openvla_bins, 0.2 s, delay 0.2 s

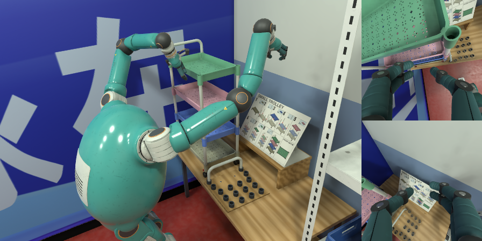R 435 -297 1177, 51 24 83, 83 10 -54, 32, tips 0 -25 145, 12 24 146, -12 24 147. L 17 -238 1331, 41 53 75, 23 73 -64, 33, tips 0 26 145, 12 -25 147, -12 -25 147. Base. Camera 1660, -10 -87 -48

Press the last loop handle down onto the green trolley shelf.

128 128 128 128 128 128 65 128 128 128 128 128 128 128 128 128 139 165 125 127 112 132 68 128 128 128 128 128 128 128 128 128 128 128 128
